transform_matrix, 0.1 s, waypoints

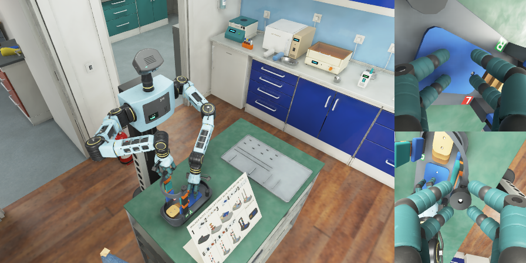R 466 -244 299, 0 0 -100, -93 -36 0, 17, tips 18 -17 131, 19 17 131, -19 16 131, -19 -17 131. L 537 -127 61, 24 -39 -89, 46 -76 45, 23, tips 19 20 132, 19 -20 131, -19 -20 131, -19 20 131. Base. Camera 1158 -712 1314, -52 53 -67, 71 70 -1
right matrix: 0.357 -0.934 -0.002 0.466 -0.934 -0.357 0.001 -0.244 -0.002 0.001 -1.000 0.299; gripper: 0.017; thumb: 0.018 -0.017 0.131; index: 0.019 0.017 0.131; middle: -0.019 0.016 0.131; ring: -0.019 -0.017 0.131
left matrix: 0.856 0.460 0.237 0.537 0.517 -0.763 -0.387 -0.127 0.003 0.454 -0.891 0.061; gripper: 0.023; thumb: 0.019 0.020 0.132; index: 0.019 -0.020 0.131; middle: -0.019 -0.020 0.131; ring: -0.019 0.020 0.131
base: 0.000 0.000 0.000

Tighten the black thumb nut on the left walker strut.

right matrix: 0.997 -0.082 -0.003 0.467 -0.082 -0.997 0.000 -0.245 -0.003 0.000 -1.000 0.298; middle: -0.019 0.017 0.131
left matrix: 0.856 0.460 0.237 0.537 0.517 -0.762 -0.389 -0.126 0.002 0.455 -0.890 0.055; gripper: 0.034; index: 0.019 -0.030 0.134; middle: -0.019 -0.032 0.134
base: 0.000 0.000 0.001
